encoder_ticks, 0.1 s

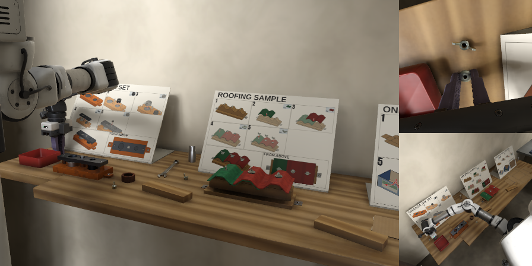R joints -10 93 -106 71 -81 76 -20, 683 436 13, 0 0 -100, 99 16 0, 19. Torso joints 670. Base. Camera -138 -675 396, 84 50 -22, 52 -86 3
1931,3107,840,2856,1121,2912,1826,19,670,0,0,2048

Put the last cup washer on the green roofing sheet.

1938,3142,863,2868,1143,2943,1833,0,670,0,0,2048
